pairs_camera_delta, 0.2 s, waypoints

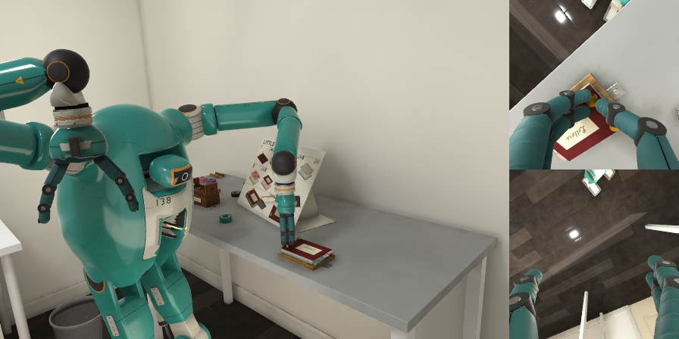R -291 68 693, 7 97 24, 96 -13 26, 126, tips 0 -75 146, 12 74 147, -12 74 147. L 97 208 1168, 6 97 24, 0 -24 97, 5, tips 0 11 143, 12 -12 145, -12 -12 145. Base. Camera 539, -6 -97 -24

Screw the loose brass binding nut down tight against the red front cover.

R: position x=+0 y=+0 z=+0 index index_x=+0 index_y=+0 index_z=+0 middle middle_x=+0 middle_y=+0 middle_z=+0 | L: position x=+0 y=+0 z=+0 rotation rx=+0.0 ry=-1.0 rz=-0.2 grip=+22 thumb thumb_x=+0 thumb_y=+12 thumb_z=+3 index index_x=+0 index_y=-9 index_z=+1 middle middle_x=+0 middle_y=-9 middle_z=+2 | base forward=+0 left=+0 turn_left=+0.0
